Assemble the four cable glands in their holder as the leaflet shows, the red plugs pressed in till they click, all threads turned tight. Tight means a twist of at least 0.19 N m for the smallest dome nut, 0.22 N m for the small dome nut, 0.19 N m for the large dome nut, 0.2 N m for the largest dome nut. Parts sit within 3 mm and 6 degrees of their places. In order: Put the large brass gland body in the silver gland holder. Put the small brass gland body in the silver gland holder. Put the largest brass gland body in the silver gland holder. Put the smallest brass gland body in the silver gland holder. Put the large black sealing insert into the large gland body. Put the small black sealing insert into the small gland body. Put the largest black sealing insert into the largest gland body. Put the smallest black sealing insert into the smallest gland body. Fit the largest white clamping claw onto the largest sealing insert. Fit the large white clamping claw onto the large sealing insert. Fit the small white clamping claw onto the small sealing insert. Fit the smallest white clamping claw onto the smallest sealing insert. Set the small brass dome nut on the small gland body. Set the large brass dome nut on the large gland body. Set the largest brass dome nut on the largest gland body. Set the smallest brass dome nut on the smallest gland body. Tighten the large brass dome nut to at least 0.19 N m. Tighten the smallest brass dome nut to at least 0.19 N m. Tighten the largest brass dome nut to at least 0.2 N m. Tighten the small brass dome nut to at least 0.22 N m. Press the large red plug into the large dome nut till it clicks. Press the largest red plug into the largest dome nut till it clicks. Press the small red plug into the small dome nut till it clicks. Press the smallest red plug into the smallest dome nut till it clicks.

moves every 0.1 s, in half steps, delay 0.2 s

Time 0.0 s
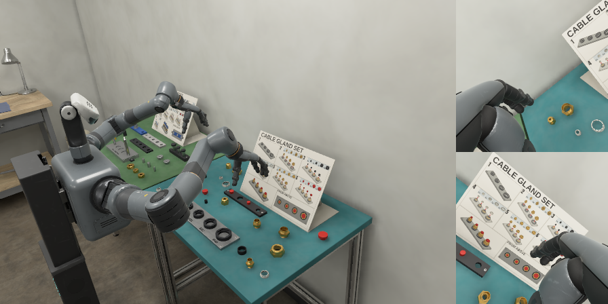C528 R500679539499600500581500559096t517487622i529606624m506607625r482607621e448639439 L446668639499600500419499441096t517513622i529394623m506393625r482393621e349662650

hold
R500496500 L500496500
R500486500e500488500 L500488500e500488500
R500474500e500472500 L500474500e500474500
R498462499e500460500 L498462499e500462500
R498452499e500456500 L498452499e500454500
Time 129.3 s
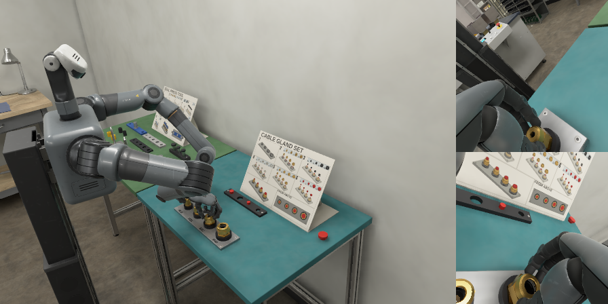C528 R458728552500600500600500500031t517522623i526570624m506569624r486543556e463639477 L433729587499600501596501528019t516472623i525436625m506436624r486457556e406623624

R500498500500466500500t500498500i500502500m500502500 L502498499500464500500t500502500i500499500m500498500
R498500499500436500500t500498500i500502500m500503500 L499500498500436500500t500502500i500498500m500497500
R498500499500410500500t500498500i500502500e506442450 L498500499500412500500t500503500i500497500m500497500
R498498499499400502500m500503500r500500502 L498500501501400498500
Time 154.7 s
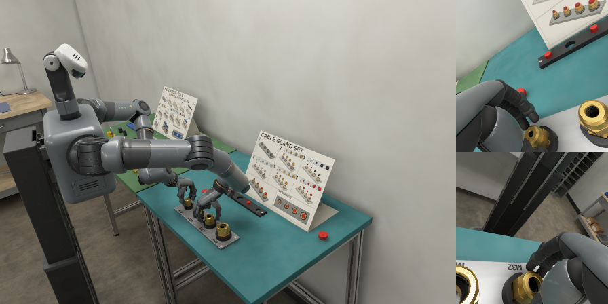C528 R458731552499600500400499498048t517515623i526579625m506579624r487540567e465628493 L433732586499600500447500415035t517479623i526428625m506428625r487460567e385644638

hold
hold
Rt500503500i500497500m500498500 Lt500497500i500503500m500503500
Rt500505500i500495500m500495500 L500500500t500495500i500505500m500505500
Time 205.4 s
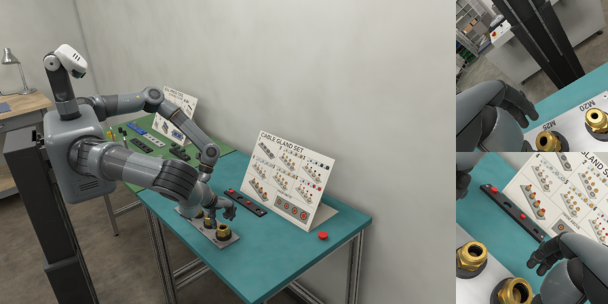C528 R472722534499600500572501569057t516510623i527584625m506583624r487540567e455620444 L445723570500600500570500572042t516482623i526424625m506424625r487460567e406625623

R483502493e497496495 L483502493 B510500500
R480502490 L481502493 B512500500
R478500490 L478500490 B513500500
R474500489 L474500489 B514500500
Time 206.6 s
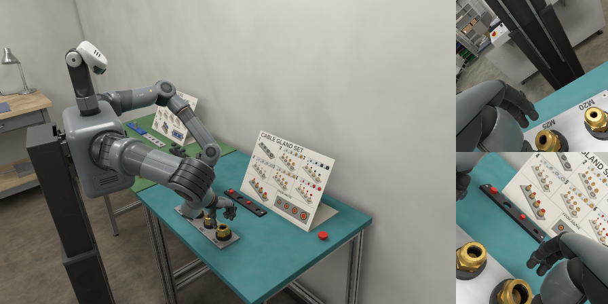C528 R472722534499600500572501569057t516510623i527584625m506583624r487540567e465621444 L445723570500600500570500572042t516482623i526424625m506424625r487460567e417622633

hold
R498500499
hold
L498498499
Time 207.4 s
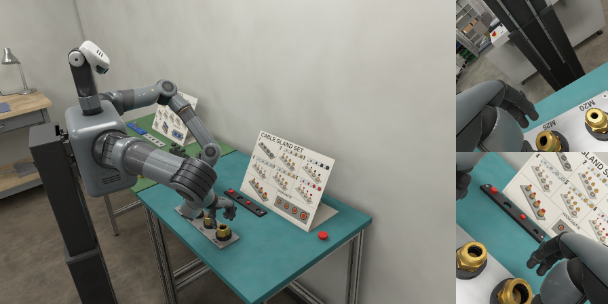C528 R472722534499600500572501569057t516510623i527584625m506583624r487540567e467621444 L445723570500600500570500572042t516482623i526424625m506424625r487460567e419621634

R532500497500506500500 L502500530500480500500t501493499i500503500m500504499r500500499
R549500495500510500500t500505500i500495500m500495500 L502500536500472500500t500498500i500502500m500502500r500500501
R564500495500510500500t500504500i500495500m500496500 L502498538500466500500t500496500i500502500m500502500r500501500
R574500494500512500500t501506500r500500499 L504498537500464500500t501487498i499507499m500507498r500500498
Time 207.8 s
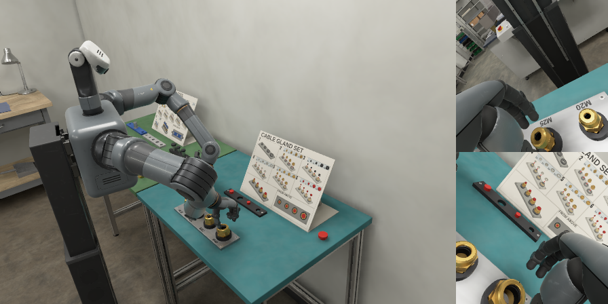C528 R477722533499600500574501567050t516514623i527581624m506579624r487540567e467621444 L446723574500600501562500578037t517479623i526426625m506427624r487460566e417621637

R579500491500512500500t500501500r500500501 L504500537500464500500t500499500i500501500m500501500r500500499
R579500491500510500500t500504500i500497500m500497500r500500499e509488513 L503500534500464500500t500503501r500500501
R579502491501510498500t500499500i500499500m500501500r500500501e510494515 L503498534500462500500
R579502491501512498500m500501500e511496513 L502498536500462500500
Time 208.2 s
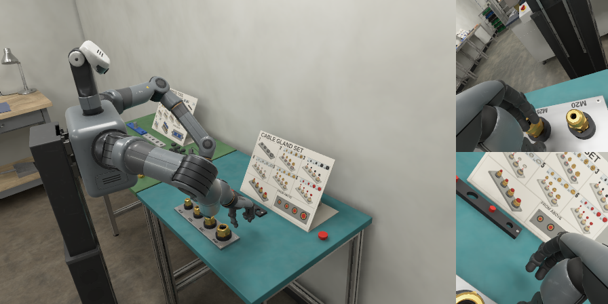C528 R493723532499600500580501560042t517518623i526576624m506576624r487540567e467619445 L446723582500600501539499592028t517474623i526429624m506430624r487460565e409620645

R579502491500512500500 L504500538498464499500
R579502491500512500500 L502500536498464499500
R581502492501512498500 L502500536500464500500
R581502492499512498500 L503500534500464500500
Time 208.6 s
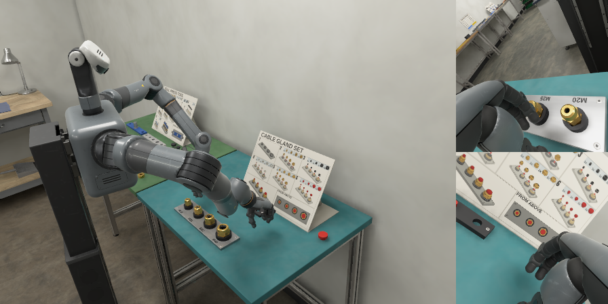C528 R511723530498600500584501553042t517518623i526575624m506576624r487540567e470618448 L447723590500600500512500599034t517478624i526428624m506428624r487460567e400619651

R579502491499510498500 L503502534500464500500
R579502491500512500500e519502530 L502502536500464500500
R579502491500512500500e519504535 L504502537501464498500
R581502492501512498500e518504538 L505504535501464498500
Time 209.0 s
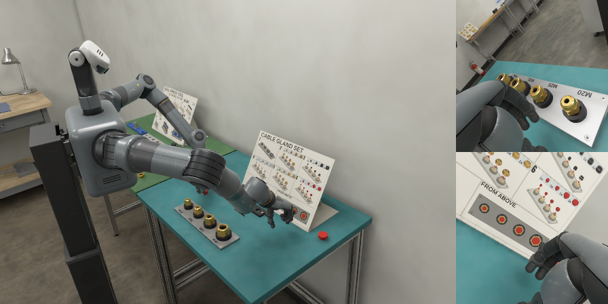C528 R529724528499600500589501546042t517517623i526576624m506576624r487540567e473619453 L448723597499600500484500599034t517478624i526428624m506428624r487460567e391618655

R581504492501512498500 L502504536500462500500
R581504492501510498500 L502506536500462500500
R579504491498510499500 L503506534500464500500
R576502490498512499500 L503508534500464500500
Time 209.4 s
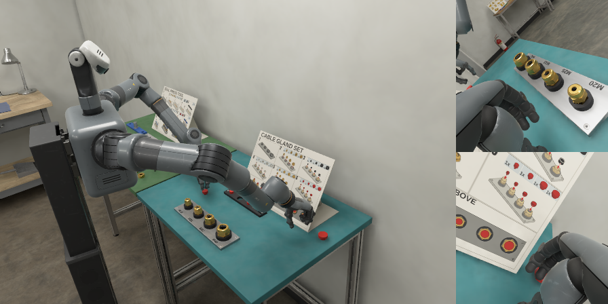C528 R549725526499600501593501537042t517517623i526576624m506576624r487540567e478621465 L449724606500600500453500589034t517478624i526428624m506428624r487460567e382618658

R573502491501512498500 L503510534500464500500
R557500495501510498500 L503512534500470500500
R542500497499508498500 L502512530501478498500
R521500498e503516513 L501506519501488498500
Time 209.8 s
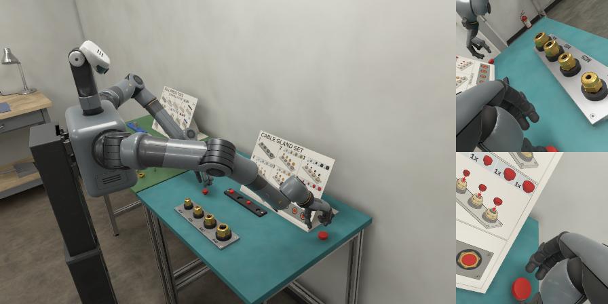C528 R564726524499600501596501530042t517517623i526576624m506576624r487540567e481623476 L449726614499600500432499574034t517478624i526428624m506428624r487460567e377618659

Re499512496
hold
L501500498
L500504500
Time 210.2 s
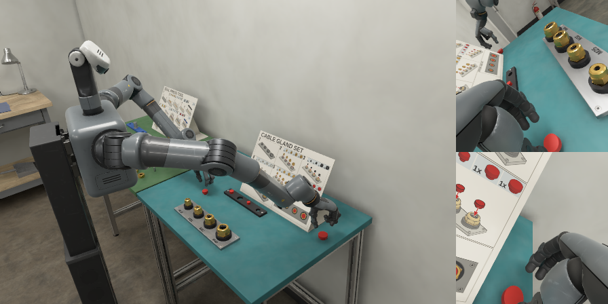C528 R567726524500600500596500528042t517517623i526576624m506576624r487540567e481625478 L449727616500600500429500570034t517478624i526428624m506428624r487460567e375619660

R500500500 L499522498
L499540498
L499544496
L499538498501498502500
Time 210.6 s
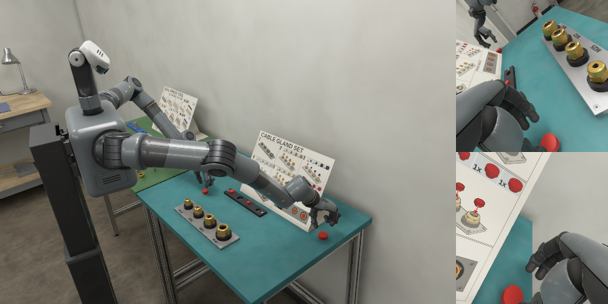C528 R567726524500600500596500528042t517517623i526576624m506576624r487540567e481625478 L449730616500600500429500570034t517478624i526428624m506428624r487460567e375621660

L499526498
L501516498500500500500
L500510500
hold
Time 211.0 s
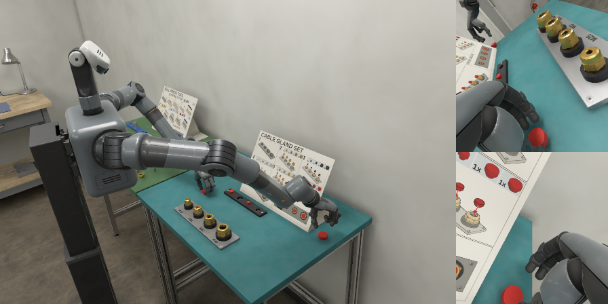C528 R567726524500600500596500528042t517517623i526576624m506576624r487540567e481625478 L449737615499600501428498570034t517478624i526428624m506428624r487460567e377627659

hold
L500500500
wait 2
Lt500496500i500502500m500503500
Lt500494500i500504500m500505500
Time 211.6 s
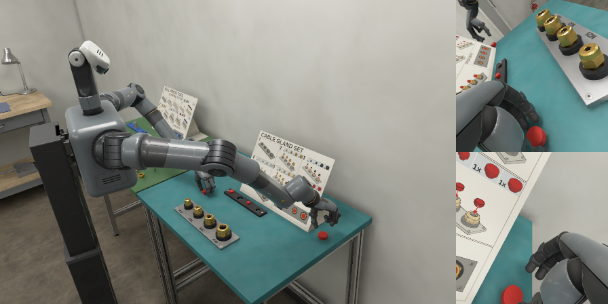C528 R567726524500600500596500528042t517517623i526576624m506576624r487540567e481625478 L449739615499600501428499570034t517478624i526428624m506428624r487460567e377629659

Li500504500m500505500
R500500500 Lt500495500i500504500m500505500
Lt500496500i500504500m500505500
Lt500501500i500504500m500500499
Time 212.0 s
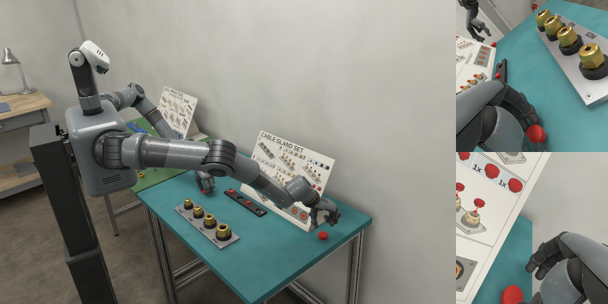C528 R567726524500600500596500528042t517517623i526576624m506576624r487540567e481625478 L449738615499600501428499570023t517472624i525432624m506433625r487460567e377629659

Li500502500m500499499
Lt500492498m500503499r500500499
Lt501485496i500503499m500507499r500500497
Lt501488497m500505499
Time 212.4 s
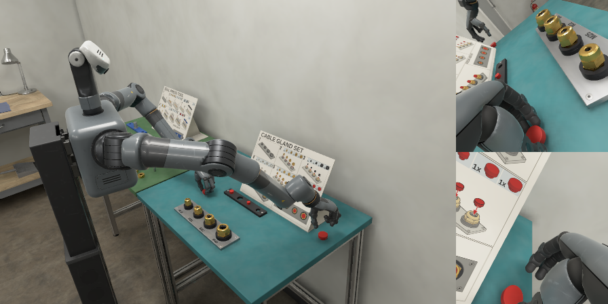C528 R567726524500600500596500528042t517517623i526576624m506576624r487540567e481625478 L449738615499600501428499570022t517473624i525434625m506434624r487460567e377629659

Li500504498m500506498r500500497
L500494500t501489498i500505499m500507498r500500497
L501484498r500500497
L500470494500502500500t501489497r500500497
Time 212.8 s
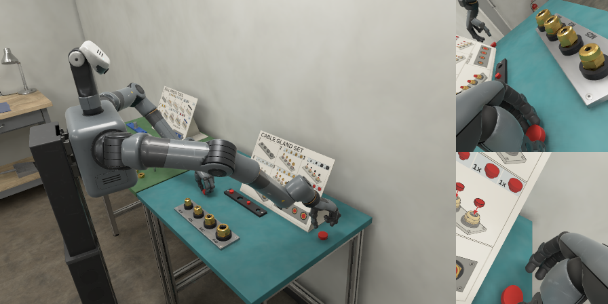C528 R567726524500600500596500528042t517517623i526576624m506576624r487540567e481625478 L449738615499600501428499570020t517471623i525434624m506434625r487460563e377629659

L499460487500504500500r500500497
L505452468500506500500
L506450448500506500500r500499498
L510452426500506500500
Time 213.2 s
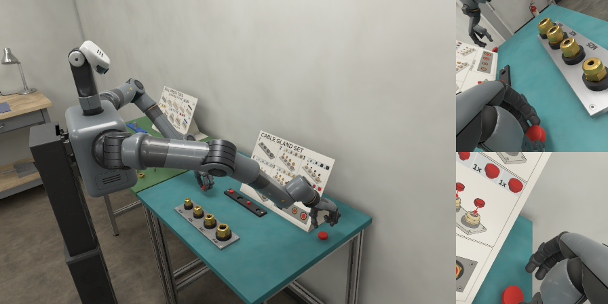C528 R567726524500600500596500528042t517517623i526576624m506576624r487540567e481625478 L450730612499600501430499572020t517471624i525434625m506434625r487460559e378621659

L513456410499508502500t502487497i500506498m500508497r500499499
L514464400499508502500t502486496r500499499
L512472397499508502500t502484495i499507498m500509496r500499499
L512478397500508500500t501487496i500505499m500508497r500499499
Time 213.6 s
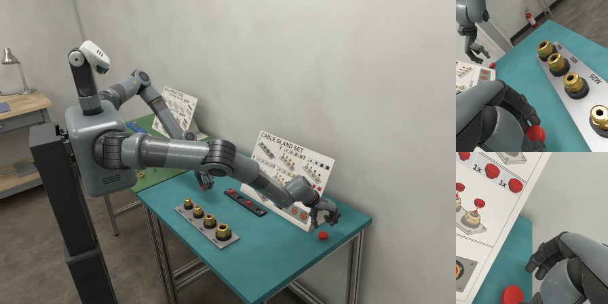C528 R567726524500600500596500528042t517517623i526576624m506576624r487540567e481625478 L452721594499600501434499575020t517471624i525434624m506435625r487459557e391611655

L512482397500508500500t501489497i500504499m500506497r500499499
L512486397500506500500
L512492397500506500500
L512498406500508500500i500505499m500507498
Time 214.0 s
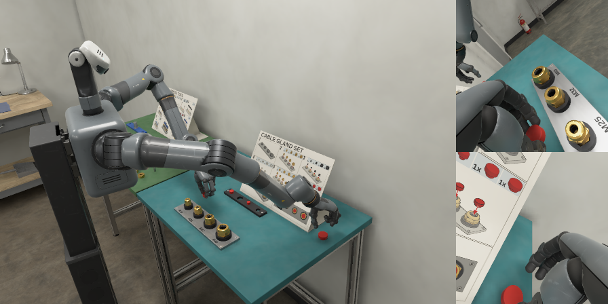C528 R567726524500600500596500528042t517517623i526576624m506576624r487540567e481625478 L455717572499600501438498578020t517471623i525434624m506435624r486457556e408606644

L510502422498508499500t501487497i500506499m500508498
L507504444t501489497i500505499m500507498
L504504462500504500500
L502502480
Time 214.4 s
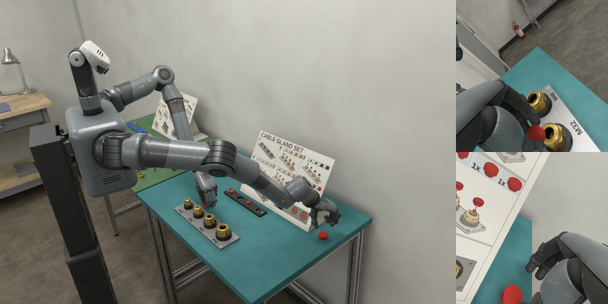C528 R567726524500600500596500528042t517517623i526576624m506576624r487540567e481625478 L457717555498600501442498581020t517471624i525434625m506435625r486457556e418606634

hold
L500500500499500498500
hold
hold
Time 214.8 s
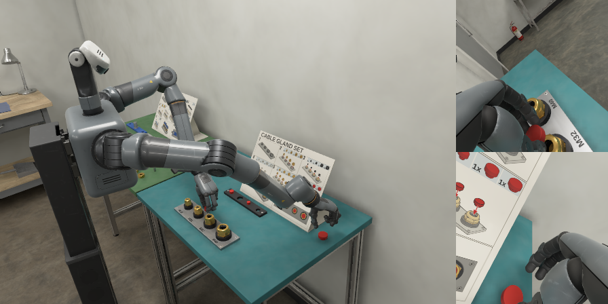C528 R567726524500600500596500528042t517517623i526576624m506576624r487540567e481625478 L458717552498600501443498582020t517471624i525434625m506435625r486457556e422606630

R498522499 L499514502
R498544499 L501526504501500498500
R498548499 L501528504
R502538501502500501500 L501524504501500498500
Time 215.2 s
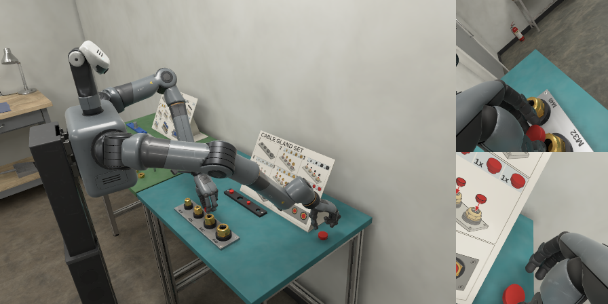C528 R566729524500600500596500528042t517517623i526576624m506576624r487540567e481627478 L458719552499600501443499582020t517471624i525434625m506435625r486457556e421608631

R499526502 L501520502
R498518499 L498516501
R501508498 L498512499
R500506500 L500514500t501488497m500508497
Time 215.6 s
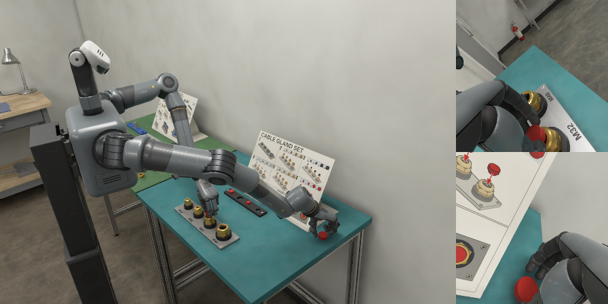C528 R566737524499600501596501528042t517517623i526576624m506576624r487540567e480634481 L458724553501600501443499582020t517471624i525434625m506435625r486457556e421614631

Lt501486496i500506498
Lt501484496m500508497
hold
hold
